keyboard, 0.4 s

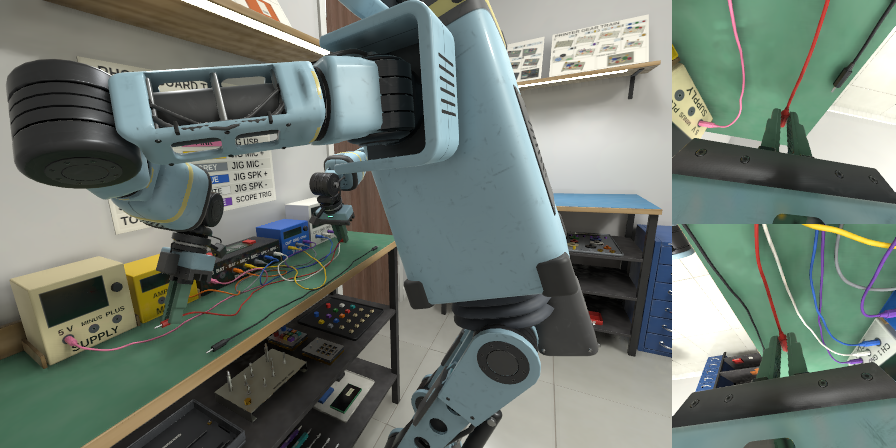R 6 273 1009, 21 91 36, -87 1 49, 11. L -321 273 532, -24 91 -35, 83 0 -56, 11. Base. Camera 1143, -1 22 98, 100 6 0

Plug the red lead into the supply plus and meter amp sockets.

R> a1 r11 s3 x10 L> d1 r12 w2 x11
